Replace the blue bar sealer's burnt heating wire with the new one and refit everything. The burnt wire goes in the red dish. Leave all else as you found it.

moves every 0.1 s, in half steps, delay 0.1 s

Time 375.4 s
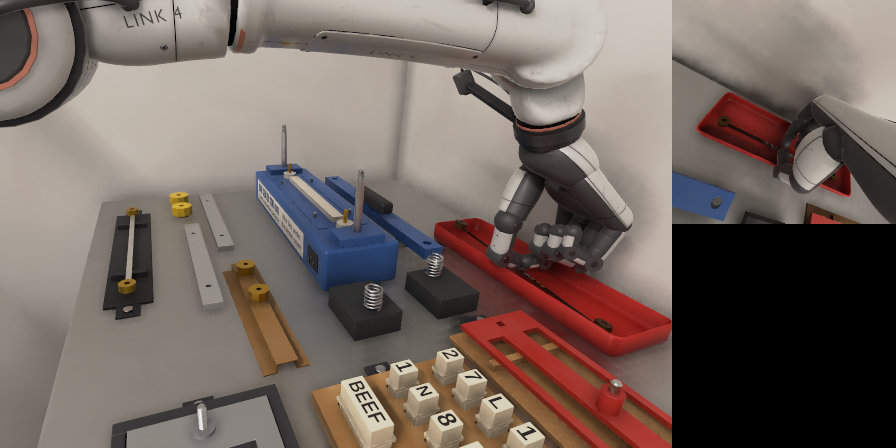C522 R559564373480598504593518532000t524552654i526580656m509562602r486558591l469556582e447500317

Rt500494501i499508501m500500503r500499502
Ri499508501m500500502l501499501
Rt500495502i499507502
Ri499506502
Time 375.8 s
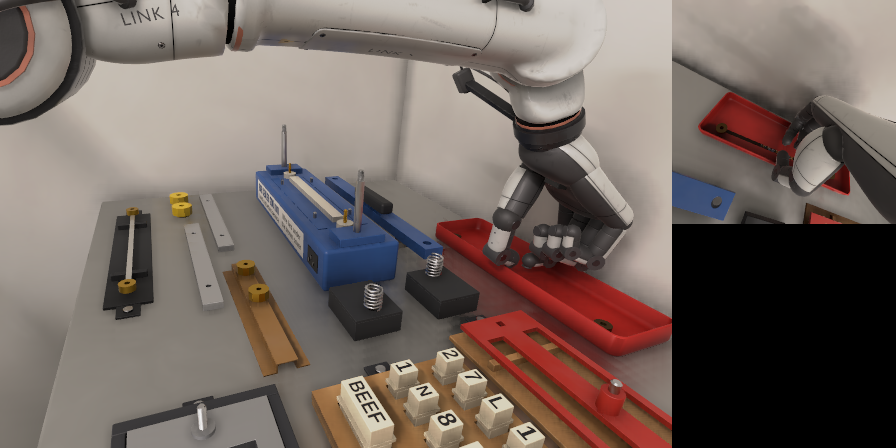C522 R560564373480598505593517532003t525548653i526584655m509562605r486557594l469556585e447500317

R498500500i499506502
R498478500
R492454503498500500500t500497502i499505502
R470434515498498496500t500501500i500499500
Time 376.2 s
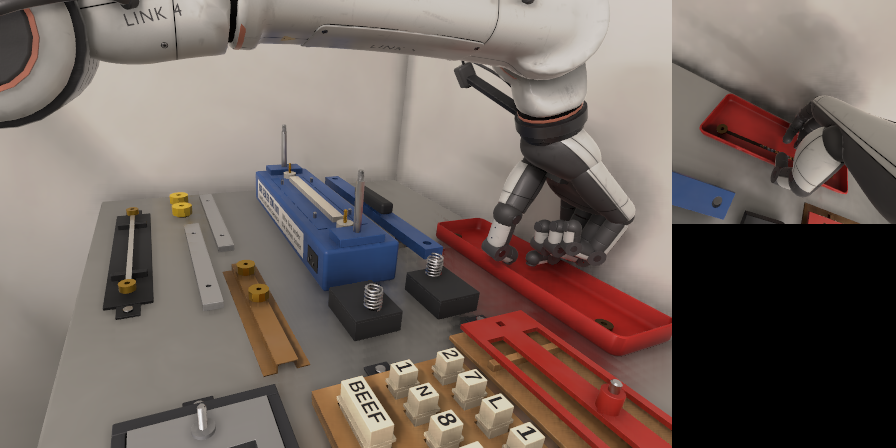C522 R560561373480598504593518531010t525545655i525590657m509562605r486557594l470555585e447500317

R445432529499496490500t500503499i500496499
R424438540497494486500t500503499
R411448549498492484500
R408456551498492484500i500498500
